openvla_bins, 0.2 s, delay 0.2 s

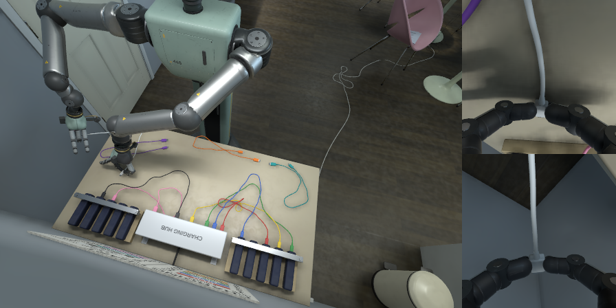R -746 -82 1032, -38 64 67, 49 75 -44, 10, tips 0 -16 130, 23 101 130, 0 11 131, -23 103 128. L -516 84 1008, -30 71 63, 87 48 -12, 7, tips 0 15 129, 23 -96 134, 0 -10 130, -23 -102 130. Base. Camera 966, 5 -46 -89

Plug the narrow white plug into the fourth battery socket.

128 127 128 128 128 128 0 128 128 128 128 128 128 128 128 128 128 128 128 149 115 117 128 123 119 0 128 128 128 128 128 128 128 128 128 128 128 128 128 128 128
